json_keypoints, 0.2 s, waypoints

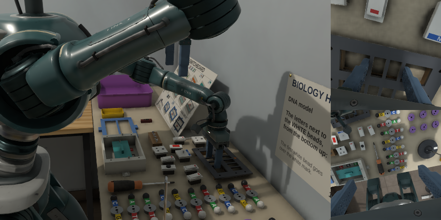R 349 -50 389, 0 0 -100, 0 -100 0, 110. L 541 94 23, 0 0 -100, -4 100 0, 57. Base. Camera 127 -793 562, 24 90 -35, 97 -25 4
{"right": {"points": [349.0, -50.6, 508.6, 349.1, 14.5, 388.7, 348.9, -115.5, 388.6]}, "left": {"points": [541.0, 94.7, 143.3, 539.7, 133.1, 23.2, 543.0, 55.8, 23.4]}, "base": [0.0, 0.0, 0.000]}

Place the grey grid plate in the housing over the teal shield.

{"left": {"points": [541.0, 94.8, 145.3, 540.0, 126.9, 25.2, 542.7, 62.1, 25.4]}, "base": [-0.1, 0.1, 0.000]}
